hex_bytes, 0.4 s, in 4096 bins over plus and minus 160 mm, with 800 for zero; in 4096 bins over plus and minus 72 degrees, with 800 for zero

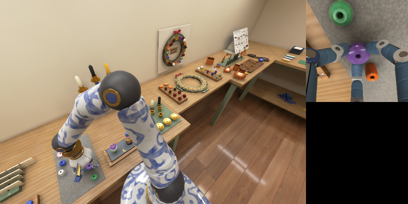R -323 649 213, -2 100 0, -98 -2 19, 28, tips 0 -20 145, 20 12 146, -19 11 146. Base. Camera 682, 0 69 72, 100 0 0

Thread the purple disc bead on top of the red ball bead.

6496785438097FC7AEE94800800800800800800800800800800800800
